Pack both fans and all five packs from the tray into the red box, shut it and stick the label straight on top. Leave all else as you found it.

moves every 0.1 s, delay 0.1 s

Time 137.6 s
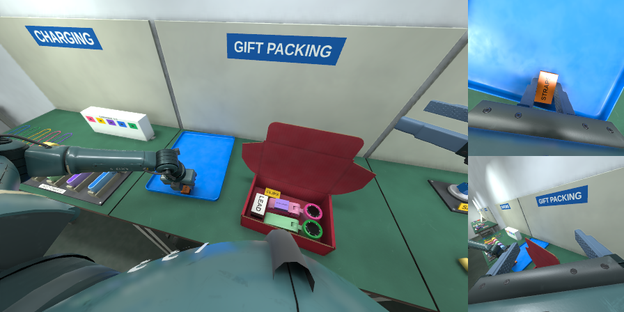C545 R579537311451509586587500550110e599601235 L449636342501597525600500495032e386554299

L500466496
L501457494500501500500
L509455491500506500500
L518460489501511499500e499486501
L525472488501515498500
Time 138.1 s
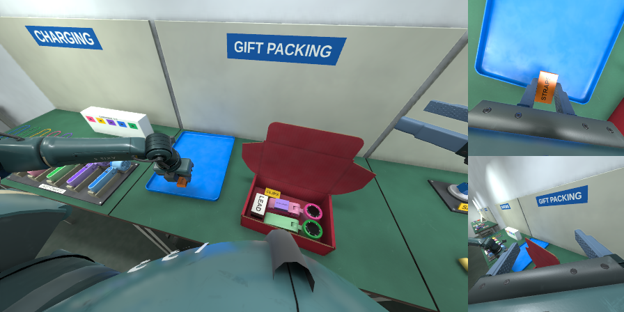C545 R579537311451509586587500550110e599600235 L452616338503597526599500489032e383547296

L529485488501518498500
L532494488501519498500
L533497488501519498500
L532499488501519498500
L531499489501520498500
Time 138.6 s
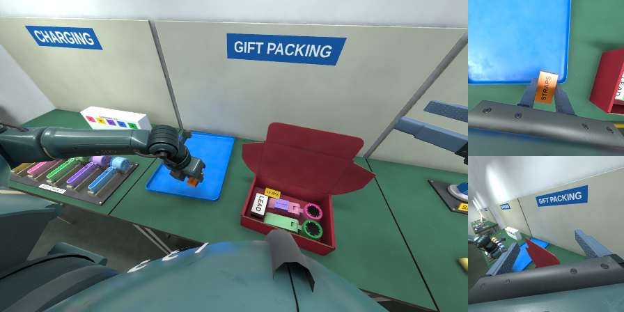C545 R579537311451509586587500550110e599601235 L468610332515596525590497457032e388547303

L531500489501520498500
L532500488501519498500
L532499487501519498500e517502515
L531499488501519498500e518500515
L531499488501519498500e520500515
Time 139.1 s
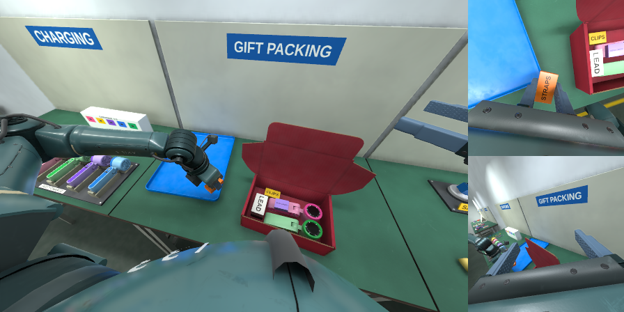C545 R579537311451509586587500550110e599601235 L485610325526595519569496427032e398549311

L531499488501519498500
L531499488501519498500
L531500487501519498500
L531499487501519497500
L531499488501519497500
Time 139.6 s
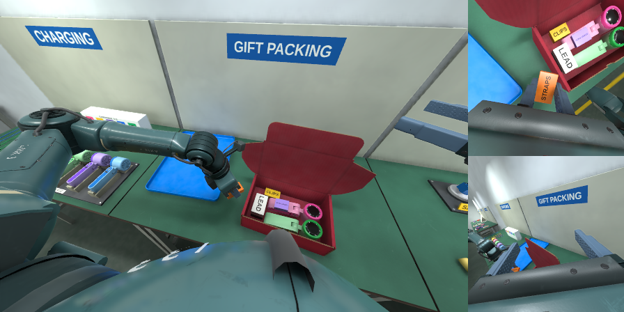C545 R579537311451509586587500550110e599600235 L502609319534593510539496408032e410551318

L531499487501519498500
L530499487501519498500
L530499488501519498500e527498510
L530499488501519498500
L530499487501519498500
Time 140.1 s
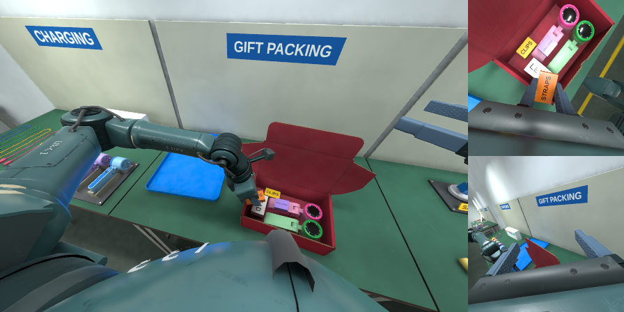C545 R579537311451509586587500550110e599600235 L516609313539592500508497400032e422551322

L530499487501519498500
L530500487501519498500
L528502488501518498500
L521507491501514498500
L512510495501508498500
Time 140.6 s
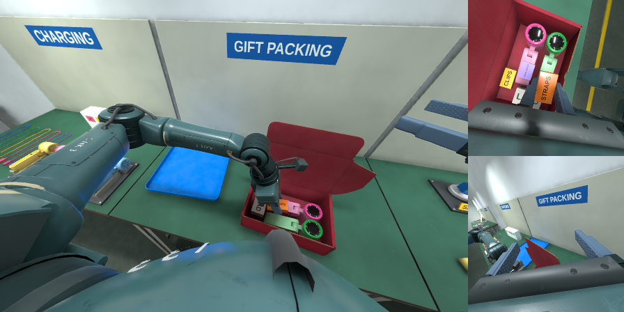C545 R579537311451509586587500550110e599600235 L532609306539591487472499404032e438552325

L505508498
L501503500500501500500
L500500500
hold
hold
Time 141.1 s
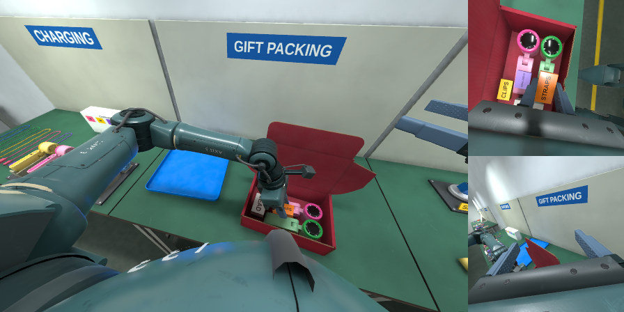C545 R579537311451509586587500550110e599600235 L536612305539591485465500406032e441554325

hold
L500507500
L500515500
L500524499
L500530499
L501528499501499499500
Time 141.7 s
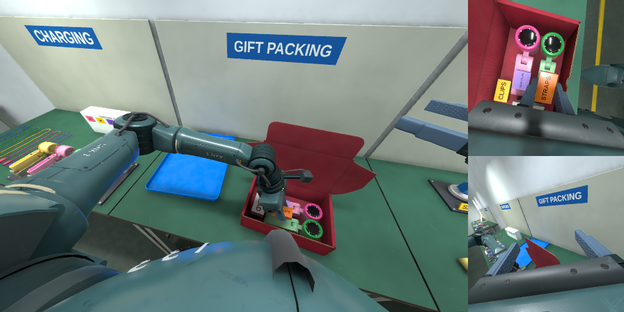C545 R579537311451509586587500550110e599600235 L536618305539591485465500406032e441557324

L500521500
L500514500500500500500
L500510500500500500511
L500506500500500500500
hold
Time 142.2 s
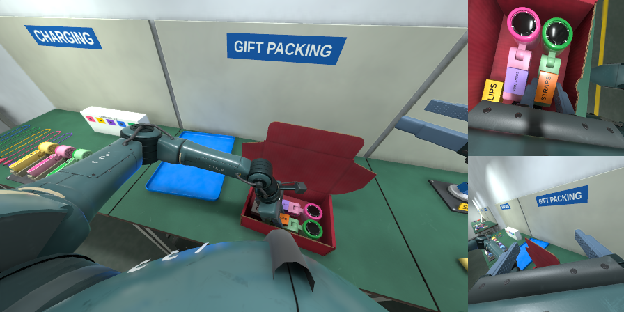C545 R579537311451509586587500550110e599600235 L536628304540591486466500406033e442563322

hold
hold
hold
hold
hold
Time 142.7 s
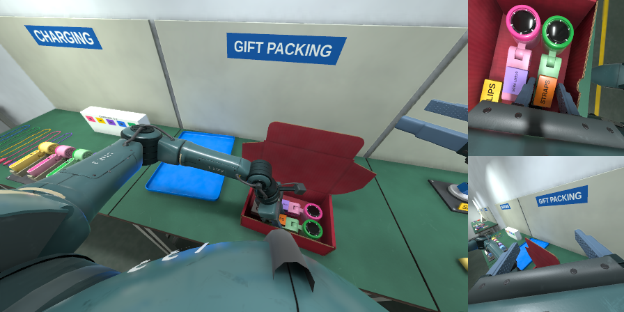C545 R579537311451509586587500550110e599600235 L536629304540591486466500406043e442564322

hold
hold
hold
hold
L500492500
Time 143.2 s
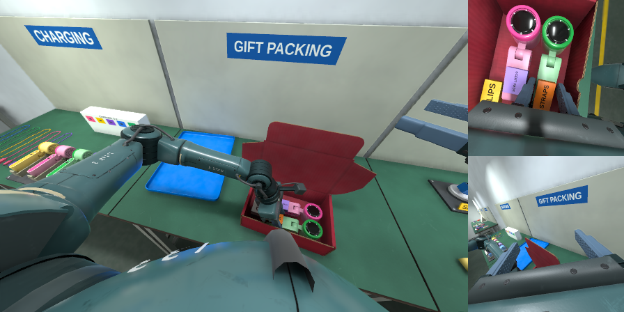C545 R579537311451509586587500550110e599600235 L536629304540591486466500406043e442564322

L500483500
L500469500e499481505
L499458500500500500497e497475506
L497451501500498498500e491475505
L494451501499495495500e483479503
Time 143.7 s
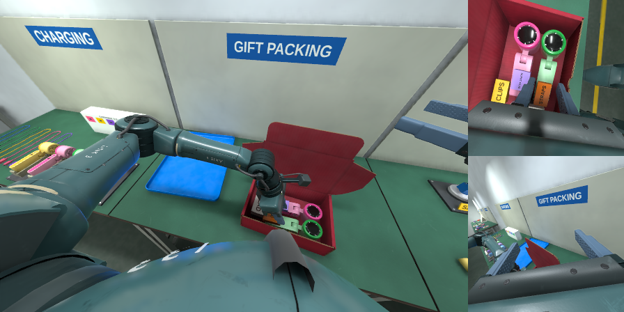C545 R579537311451509586587500550110e599601235 L536617304540591486466501406041e441557324

L491453502498492491497
L488455503497489489500
L487456503497488488497
L487459503498488488500
L490468502498491490497
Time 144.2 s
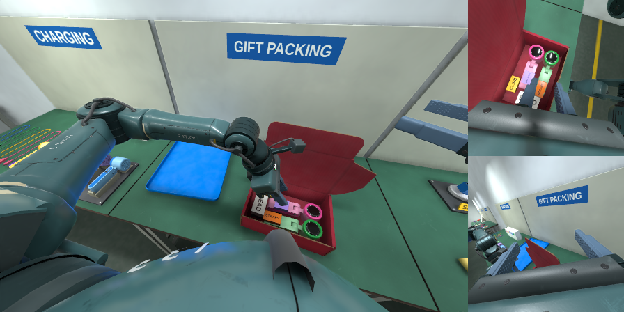C545 R579537311450509586587500550110e599600235 L531591305556582491481502402034e427548324

L493479502499494493500
L497490501499497497497
hold
L500500500500500500497
L500501500
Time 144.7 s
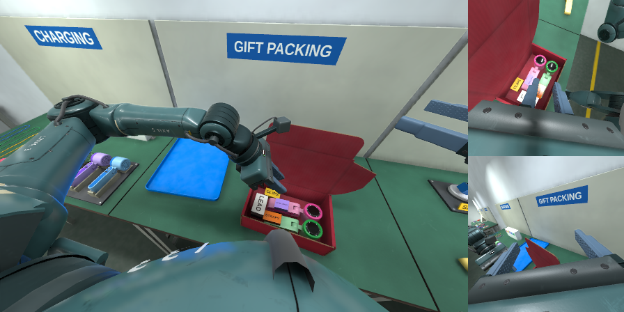C545 R579537311451509586587500550110e599600235 L527581306565576496492502400028e418547322

L500501500500500500497
hold
L500500500500500500497
hold
L500500500500500500497
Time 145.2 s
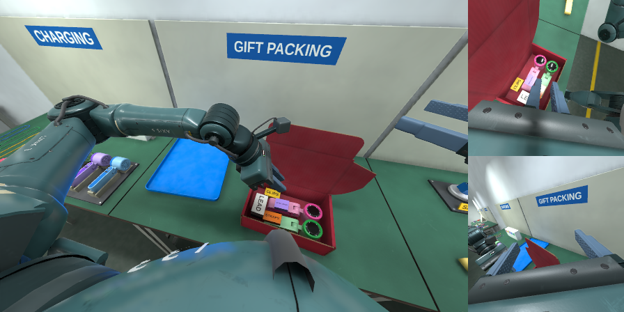C545 R579537311451509586587500550110e599600235 L527581306565576496492502400019e418547322

hold
L500500500500500500497
hold
L500500500500500500497
hold
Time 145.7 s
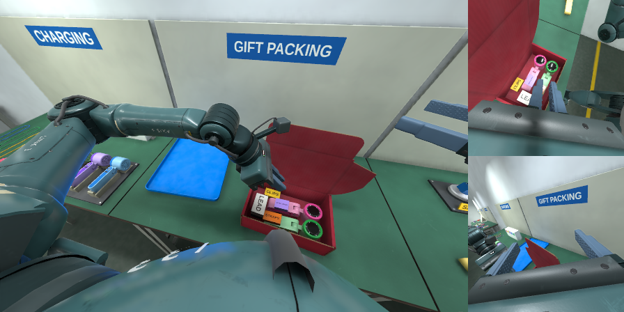C545 R579537311451509586587500550110e599600235 L527581306565576496492502400013e418547322

L500500500500500500497
hold
L500500500500500500497 B498500499
B491496496
B478490489
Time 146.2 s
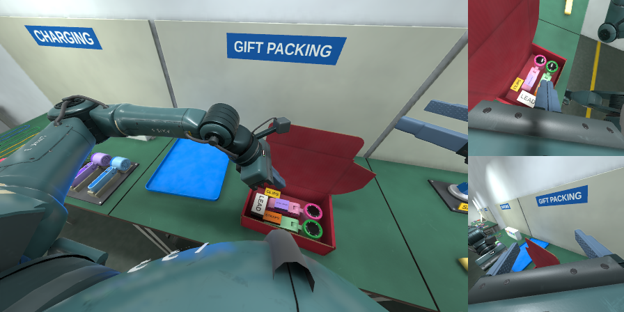C545 R579537311451509586587500550110e599600235 L527581306565576496492502400000e418547321

B464484482
B455481478
B454481478
B461484481
B475489487
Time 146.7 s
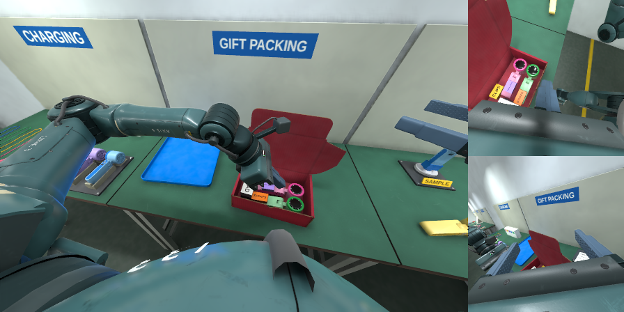C545 R579537311451509586587500550110e599600236 L527581306565576496492502400000e418547322

B490496494
hold
hold
hold
hold
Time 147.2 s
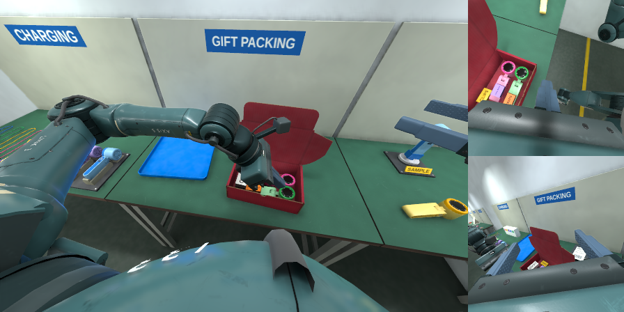C545 R579537311451509586587500550110e599600235 L527581306565576496492502400000e419547321

hold
hold
R500505504498498498460 L500496508500497498500
R501512509497495496460 L499491517499494495500
R501519516495492493460 L498486528499491491500
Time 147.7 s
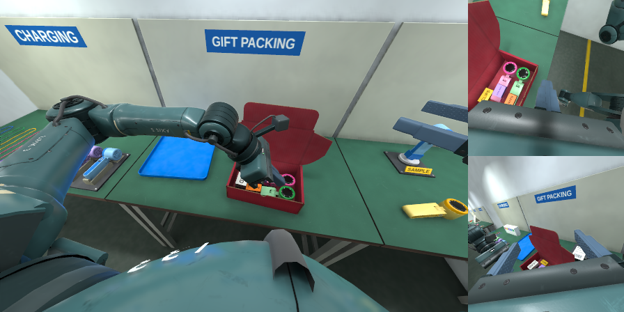C545 R579538312449511585586499551104e599600235 L527580308567574498495502400000e418547322

R501525521493489491460 L498481537499488488500
R502528523492488490460 L498479541498487487500
R503528522492488489460 L497479541498487487500
R503528522492489489460 L497479541498486487500
R503527521492489490461 L497479541498486488500e491500495
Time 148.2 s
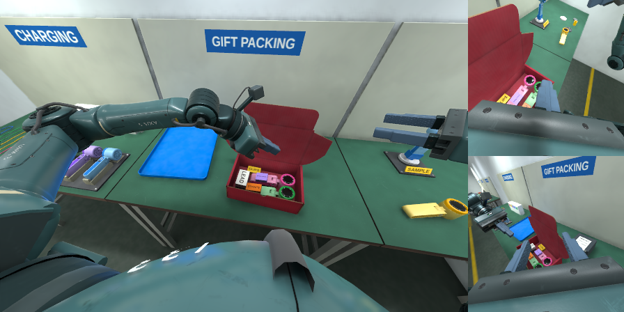C545 R580552323436531570572493569059e605594239 L526570328581558512517497401000e409549317

R504528521492488490500 L496478542499486487500e491500495
R504528522492488489500 L496478541499486487500
R503527522492489489500 L496479541498486487500
R504527521492489489500e500482526 L496479542498486487500
R505527521492489490500e497482528 L495478541498487487500
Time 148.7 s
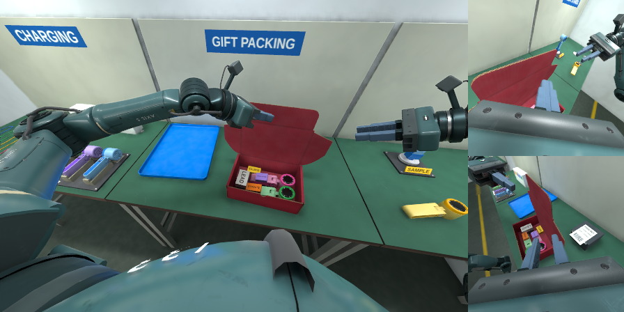C545 R582567334431553549554493584024e608585250 L524558350586539532539487409000e405551315

R504527521492489490500e496480528 L495479539499487488500
R504527521492489489500e494478529 L496483532499489490500
R505525521492489489500e495474527 L497489523499492493500
R504520516494491492500e498476521 L498494512
R504514511496494494500e498482514
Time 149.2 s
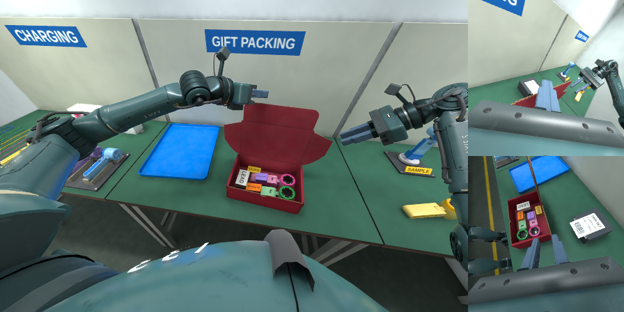C545 R584581345434571525534499594024e606574264 L522549367585525547553477418000e407554315

R502508505498497497500
R501502502
hold
hold
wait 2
R496506501 L502503504
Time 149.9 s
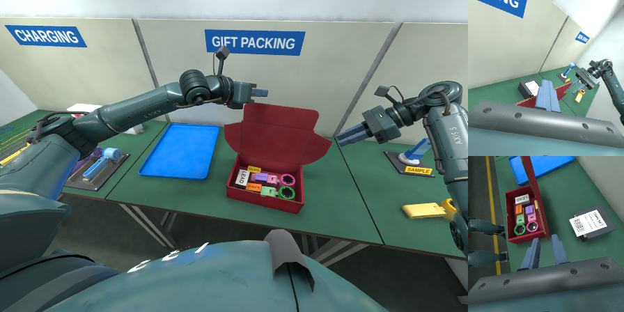C545 R585584348436574520530500596024e605569268 L522549367584525548553477418000e407554316

R490513502 L503506509
R485519504 L504510513500499499500
R482522506499501500497 L504511513
R483519505 L503512510
R488514504 L501513506
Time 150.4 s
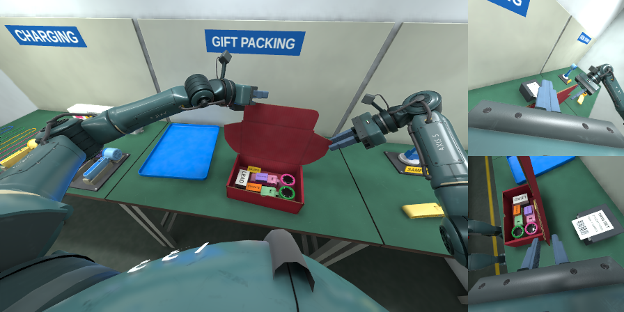C545 R579591349436574520530501595023e603573268 L523553372584524548553477419000e410556316

R494507502501500500497 L498514494
L495514484
R500500500500500500497 L494513478e488509491
L493517478
R500501501500500500497 L494522479
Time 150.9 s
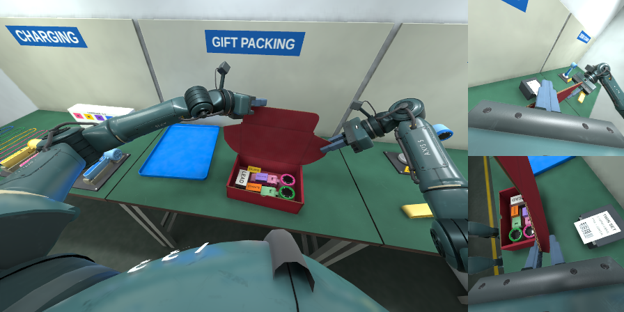C545 R576595350436574520531500595015e602575269 L522557368585522549553478418000e407560315

L494527481
R500501502500500500497 L495533485
L496531489
R500500501500500500497 L497528491
L498527495
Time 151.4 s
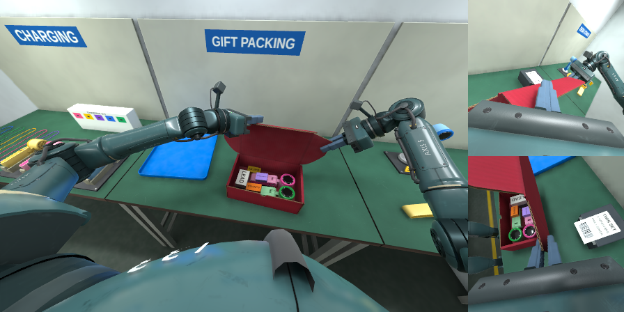C545 R576595350436574520530500595009e602575268 L519567357584524548553478418000e402567308

L500528501
R500500500499500500500 L501526504
L500507501e500498501
L499485497e497487505
L499470498e498482508
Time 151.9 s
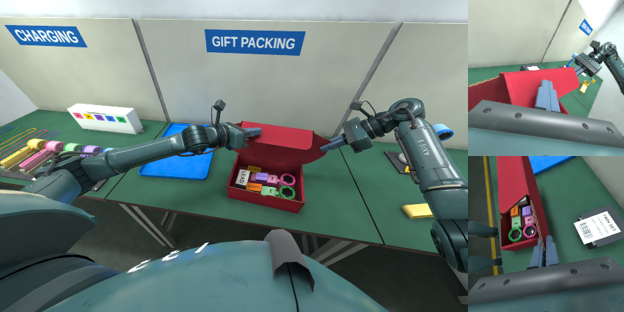C545 R575595350436574520530500595003e602575268 L519576357584523548553477418000e402572306

L500465502e500479510
L501469503
R500500500499500500497 L501477503
L501488502
hold
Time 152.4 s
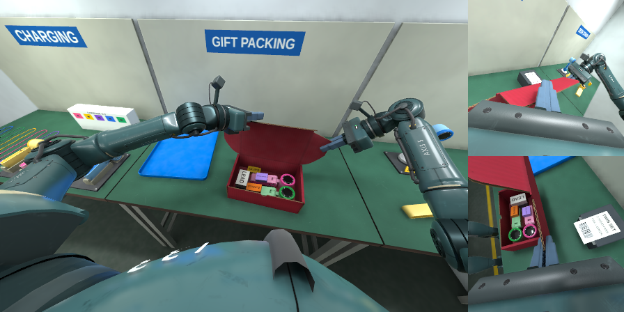C545 R575595350436574520530500595002e601575268 L519562357584524548553477419000e402564310

R500500499500500500508
hold
hold
hold
hold
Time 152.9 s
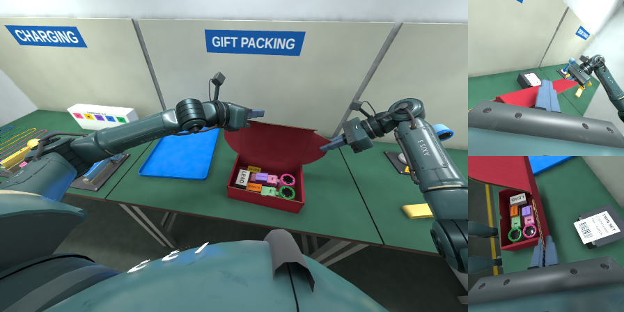C545 R576595350437574521531500595002e602575268 L519561358584524548553477419000e403563310

hold
hold
L496496504500503502524
L492492509501506504500
L487488515501508506500
L484486517501509508500e492470502
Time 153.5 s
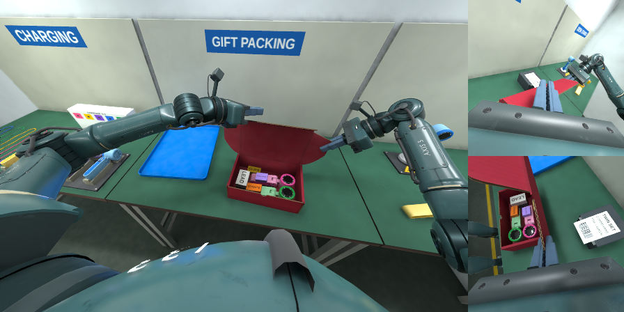C545 R575596350437574521531500595002e602575268 L517559359585526545550479416008e401558311

L481484519502510509500e498483502
L480486519502512510500
L479490518502514510500
L479498515502515510500
L480506512503515511500
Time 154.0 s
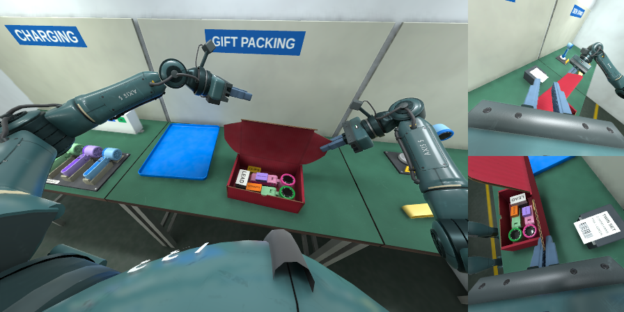C545 R575595350437574521531500595002e602575268 L507552369587539528535488407024e400549312

L481514510503515511500
L481520508502515511500
L482527506502515511500
L482531504503514511500
L482534503502514511500
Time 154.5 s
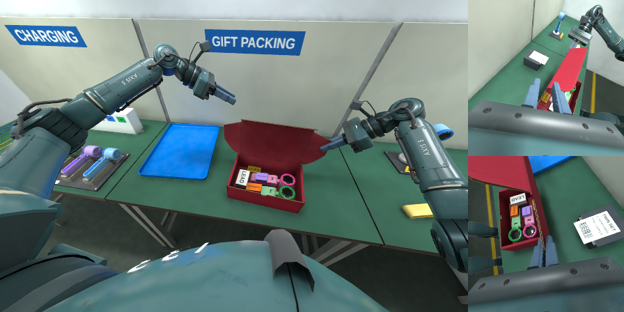C545 R576595350437574521531500595002e602575268 L497560374583556506509497400024e405549315

L481535503502514511500
L481536503502515511500
L483533503502513510500
L487526503502510508500
L491516502502507505500
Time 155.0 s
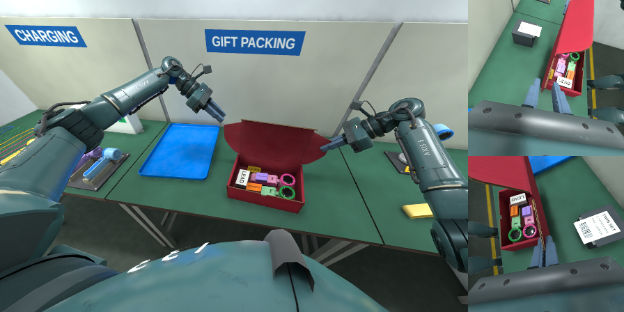C545 R575595350436574520530500595002e602575268 L486579376569572487482500402024e413551319

L496507501501503503500
L499502500
hold
hold
L503506498
